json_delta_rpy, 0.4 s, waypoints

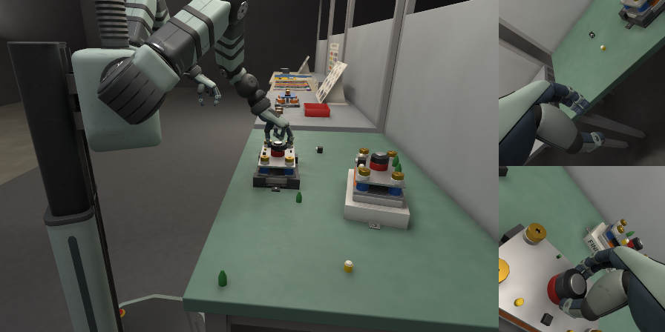R 479 -33 952, 0 0 -100, 81 -59 0, 38, tips 12 15 104, 20 66 105, 5 64 105, -9 36 47. L 373 390 1016, 1 -1 -100, -94 34 -1, 37, tips 12 -15 105, 20 -64 105, 5 -64 105, -8 -34 55. Base. Camera 54 -863 1248, 34 86 -37, 93 -37 1

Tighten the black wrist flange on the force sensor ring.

{"right": {"position": {"x": 1.2, "y": 1.5, "z": -0.7}, "rotation": {"roll": -0.1, "pitch": 0.0, "yaw": -4.5}, "grip": 0.51, "thumb": {"thumb_x": 1.4, "thumb_y": -1.8, "thumb_z": 0.2}, "index": {"index_x": 0.2, "index_y": 2.3, "index_z": 0.1}, "middle": {"middle_x": 0.1, "middle_y": 2.9, "middle_z": 0.2}, "ring": {"ring_x": 0.0, "ring_y": 0.0, "ring_z": -0.1}}, "left": {"position": {"x": 1.3, "y": -0.2, "z": -0.5}, "rotation": {"roll": 0.0, "pitch": 0.1, "yaw": 0.0}, "thumb": {"thumb_x": 0.0, "thumb_y": 0.3, "thumb_z": 0.1}, "index": {"index_x": 0.0, "index_y": -0.1, "index_z": 0.0}, "middle": {"middle_x": 0.0, "middle_y": -0.1, "middle_z": 0.0}, "ring": {"ring_x": 0.0, "ring_y": 0.1, "ring_z": -0.6}}, "base": {"forward": 0.0, "left": -0.1, "turn_left": 0.0}}
